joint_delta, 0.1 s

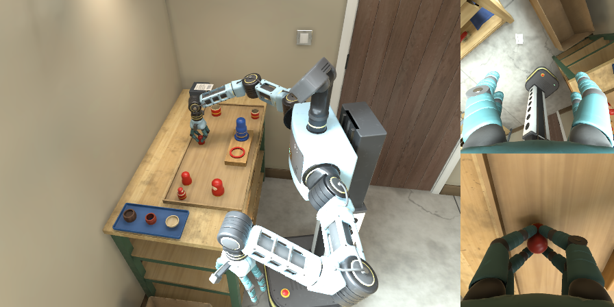R joints 82 64 -99 66 -86 73 18, 507 -494 48, 1 0 -100, -96 30 0, 1, tips 19 -8 129, 19 10 130, -19 13 130, -19 -11 131. L joints 121 89 -93 109 -80 116 -25, 363 431 310, 0 0 -100, 67 -74 0, 112, tips 19 66 131, 19 -66 131, -19 -66 131, -19 66 131. Torso joints 708. Base. Camera 357 830 1139, 0 -73 -68, -100 7 -7

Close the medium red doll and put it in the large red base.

R505502501504498506502499t500504498i500491496m500489496r500512495 B500500500
